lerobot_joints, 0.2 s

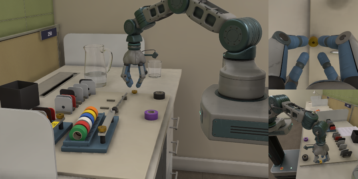R joints 88 -59 58 63 0 59 -80, 507 -414 64, 0 0 -100, 64 77 0, 35, tips 0 -27 157, 27 0 157, 0 27 157, -27 0 158. Torso joints 570. Base. Camera 138 1038 480, 24 -93 -29, -97 -24 -1
{"j1.pos": 88.5, "j2.pos": -59.0, "j3.pos": 58.1, "j4.pos": 62.5, "j5.pos": -0.3, "j6.pos": 59.3, "j7.pos": -79.7, "grip.pos": 22, "thumb_x.pos": 0.0, "thumb_y.pos": -26.8, "thumb_z.pos": 157.1, "index_x.pos": 26.8, "index_y.pos": 0.0, "index_z.pos": 157.4, "middle_x.pos": 0.0, "middle_y.pos": 27.0, "middle_z.pos": 157.1, "ring_x.pos": -26.8, "ring_y.pos": 0.0, "ring_z.pos": 157.5, "t1.pos": 570.4, "forward.pos": 0.0, "left.pos": 0.0, "turn_left.pos": 0.0}

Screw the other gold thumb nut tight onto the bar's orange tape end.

{"j1.pos": 88.3, "j2.pos": -58.8, "j3.pos": 60.0, "j4.pos": 62.9, "j5.pos": -0.3, "j6.pos": 57.0, "j7.pos": -79.8, "grip.pos": 22, "thumb_x.pos": 0.0, "thumb_y.pos": -27.0, "thumb_z.pos": 157.2, "index_x.pos": 27.1, "index_y.pos": 0.0, "index_z.pos": 157.5, "middle_x.pos": 0.0, "middle_y.pos": 26.7, "middle_z.pos": 157.2, "ring_x.pos": -26.4, "ring_y.pos": 0.0, "ring_z.pos": 157.1, "t1.pos": 570.4, "forward.pos": 0.0, "left.pos": 0.0, "turn_left.pos": 0.0}
